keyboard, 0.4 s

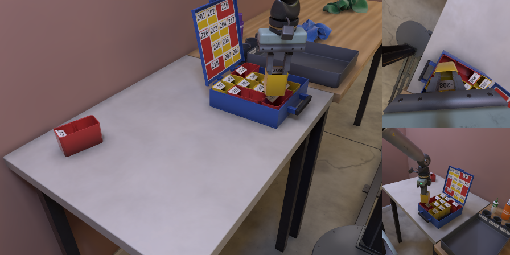R 212 398 802, 0 100 0, -100 0 3, 29. Camera 540, -2 57 82, 100 3 0

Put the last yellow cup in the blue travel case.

> d68 f4 w82 q36 z3
